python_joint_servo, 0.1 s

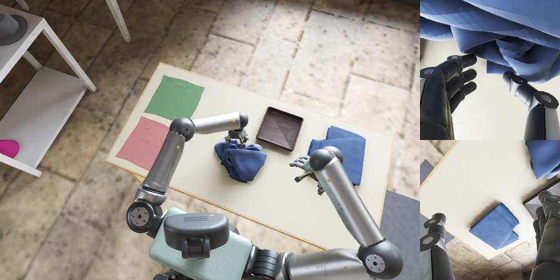R joints 156 41 -133 110 -82 44 90, 459 -284 365, 1 0 -100, 58 82 0, 126, tips 0 -75 145, 23 74 147, 0 74 147, -23 74 147. L joints 101 5 -127 67 -60 23 101, 631 67 41, 1 0 -100, -60 80 -1, 37, tips 0 28 145, 23 -27 146, 0 -27 146, -23 -27 146. Torso joints 742. Base. Camera 67 -65 1443, 34 17 -93, 38 -92 -3
right.servo_j([2.718, 0.714, -2.327, 1.928, -1.425, 0.765, 1.564])
right.gripper.move(0.126)
right.move_thumb(0.000, -0.075, 0.145)
right.move_index(0.023, 0.074, 0.147)
right.move_middle(0.000, 0.074, 0.147)
right.move_ring(-0.023, 0.074, 0.147)
left.servo_j([1.757, 0.085, -2.214, 1.161, -1.041, 0.404, 1.769])
left.gripper.move(0.037)
left.move_thumb(0.000, 0.028, 0.145)
left.move_index(0.023, -0.027, 0.146)
left.move_middle(0.000, -0.027, 0.146)
left.move_ring(-0.023, -0.027, 0.146)
torso.move(0.742)
base.move(0.000, 0.000, 0.000)

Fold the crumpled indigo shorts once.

left.servo_j([1.754, 0.084, -2.213, 1.162, -1.040, 0.400, 1.770])
left.move_thumb(0.000, 0.029, 0.145)
